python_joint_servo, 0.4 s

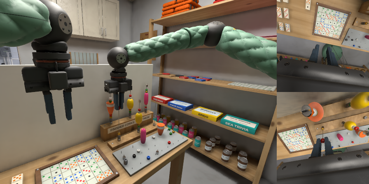R joints 119 9 -111 95 117 -73 75, 701 176 192, 0 0 -100, 4 -100 0, 12. L joints -45 105 62 125 108 -97 52, 568 410 257, 0 0 -100, 5 -100 0, 24. Torso joints 539. Camera 215 438 401, 77 -58 -25, -60 -80 3
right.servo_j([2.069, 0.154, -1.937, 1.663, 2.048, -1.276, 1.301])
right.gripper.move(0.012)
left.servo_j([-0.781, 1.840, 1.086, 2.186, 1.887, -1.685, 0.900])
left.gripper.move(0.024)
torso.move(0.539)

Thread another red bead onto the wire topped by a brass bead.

right.servo_j([2.047, 0.146, -1.964, 1.676, 2.024, -1.238, 1.314])
right.gripper.move(0.000)
